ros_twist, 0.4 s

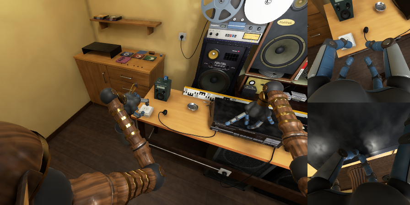R 884 -306 117, 0 0 -100, -91 -41 0, 7, tips 0 -13 180, 146 0 158, 0 13 180, -142 0 161. L 700 366 197, 66 -24 -71, 23 -84 50, 62, tips 0 41 179, 40 0 178, 0 -40 179, -41 0 179. Camera 116 32 814, 69 29 -66, 39 -92 0

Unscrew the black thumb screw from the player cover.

right_twist: {linear: {x: 0.000, y: -0.003, z: -0.001}, angular: {x: 0.01, y: 0.01, z: 1.85}}
right_gripper: {position: 0.000}
right_thumb: {thumb_x: 0.000, thumb_y: 0.020, thumb_z: -0.012}
right_index: {index_x: -0.021, index_y: 0.000, index_z: 0.017}
right_middle: {middle_x: 0.002, middle_y: -0.021, middle_z: -0.017}
right_ring: {ring_x: 0.027, ring_y: 0.000, ring_z: 0.023}
left_twist: {linear: {x: 0.000, y: 0.000, z: 0.000}, angular: {x: 0.00, y: 0.00, z: 0.00}}
left_gripper: {position: 0.062}
left_thumb: {thumb_x: 0.000, thumb_y: 0.000, thumb_z: 0.000}
left_index: {index_x: 0.000, index_y: 0.000, index_z: 0.000}
left_middle: {middle_x: 0.000, middle_y: 0.000, middle_z: 0.000}
left_ring: {ring_x: 0.000, ring_y: 0.000, ring_z: 0.000}
